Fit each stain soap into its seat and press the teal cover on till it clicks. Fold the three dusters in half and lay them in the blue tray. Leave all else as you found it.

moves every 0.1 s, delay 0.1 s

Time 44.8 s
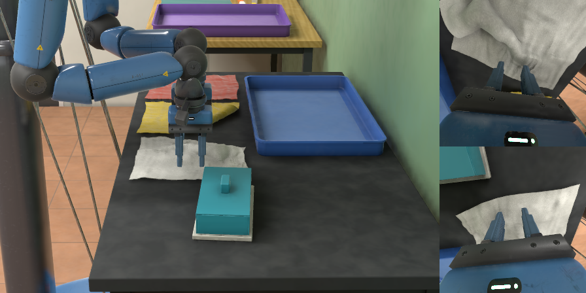C523 R486668619500600500400500498038e409610599 L486668659500600500400500498038e427613713

R500510500 L500511500
R500507500 L500507500
R500504500 L500503500
hold
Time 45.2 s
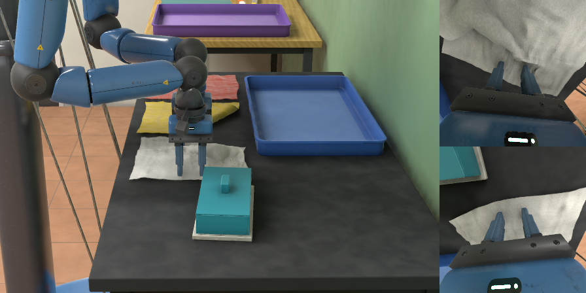C523 R487672619500600500400500498038e409610599 L486672659500600500400500498038e426613713

L500502500
hold
R500502500500500500490 L500502500500500500490
R500501502500500500490 L500502500500500501490
R501501504500500500490 L500502499500500501490
hold
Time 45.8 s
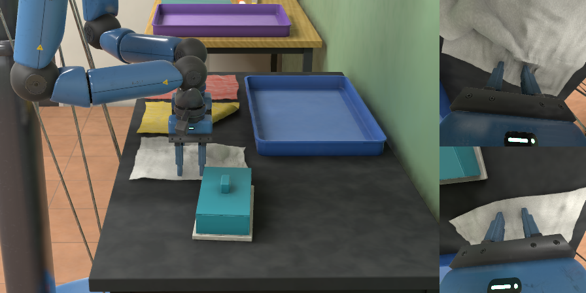C523 R486672620500600499400500498038e410610599 L486672659500600500400500498038e427613712

R501501503501500500490 L500502498499501500490
R500501502501500500490 L499502499500500501490
R500501501500500500490 L499502499500500501490
R501501501500500500490 L499502499500500500490
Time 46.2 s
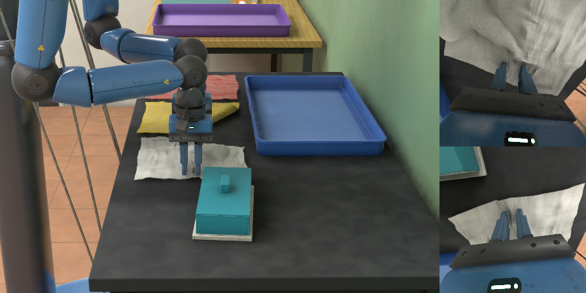C523 R487672621500600500400500498019e410610599 L486672659500600500400500498023e427613712

R501501501500500500493 L499502500500500500491
L499502500500500501493
R500501500500500500495 L499502500500500501495
hold
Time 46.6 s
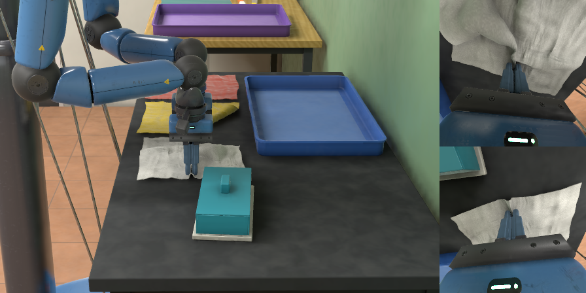C523 R487672621500600500400500498004e410610599 L486672659500600500400500498007e427613712

hold
R499491500501499500500 L498491501499500500500
R499479500502500500500 L498479501498501500500
R500466500502501499500 L501467501498502499500
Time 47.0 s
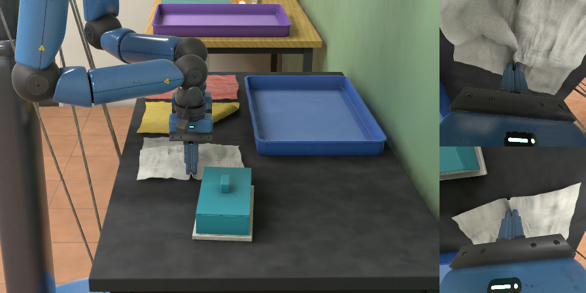C523 R487669621500600501400500498002e409610599 L486669659500600499400500498003e426613713

R500458500503502498500 L504457501498502497500
R501453501503505496500 L508453501497504496500
R502451502504507496500 L511452501497507495500
R503453502505509496500 L515452501497510494500
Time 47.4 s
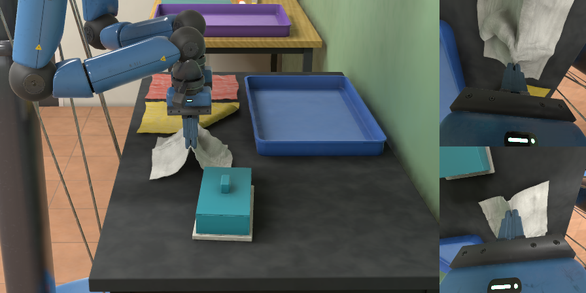C523 R487653621504600504400504502002e408610599 L488653659504600496400504502003e426613713

R505456503505512495500 L520456501497512493500
R507464505505514495500 L525465502497513492500
R509473506506515496500 L529474502498514492500
R511482507506516497500 L531482502500515493500
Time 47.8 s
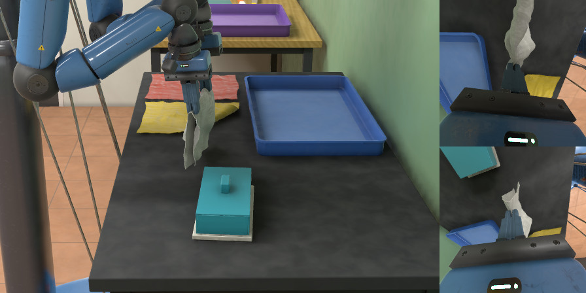C523 R489635622513599510402511519002e411611600 L496634660514598489403516518003e431612709

R513487508505516498500 L532487501502516494500
R514492509505515499500 L533492500502516495500
R514496510506515499500 L534496500502515495500
R515498510506516499500 L534498500502515494500
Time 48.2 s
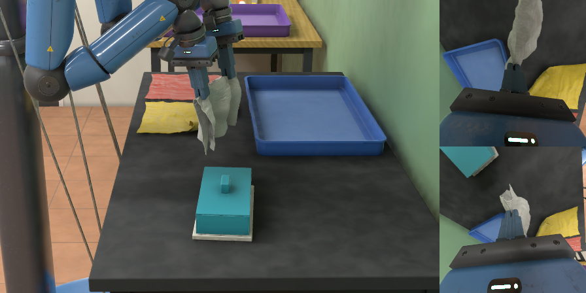C523 R494628626519597515410511543002e416611601 L510628660520597486412524541003e440611704

R515499511505516499500 L533499500502516494500
R515499512505515500500 L532500499502515494500
R516500512506515500500 L532500499502515494500
R517500512506515500500 L532500498503515494500
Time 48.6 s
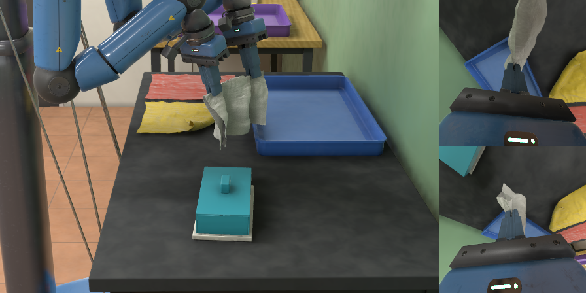C523 R502628631524595518425507566002e422612602 L527628660525595483428530563003e450609701

R518500513506515500500 L532500498503514494500
R520500513505515499500 L532500497503514493500
R521501514505514499500 L532500497503514493500
R522500514506514500500 L533500498504514494500
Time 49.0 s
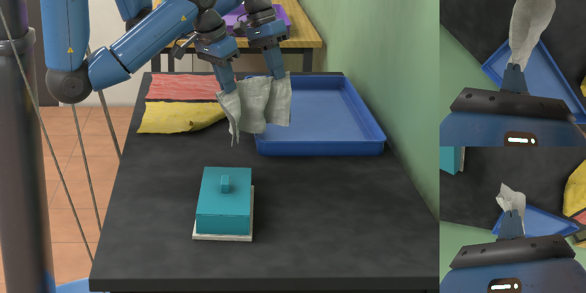C523 R509628636528594519440502580002e426613603 L539628659529594482445532577003e456607699

R523500515506514500500 L534501498504514494500
R525501515506514499500 L534501498504514493500
R527501516505514499500 L535501498505513493500
R529501516505514499500 L535501498505513493500
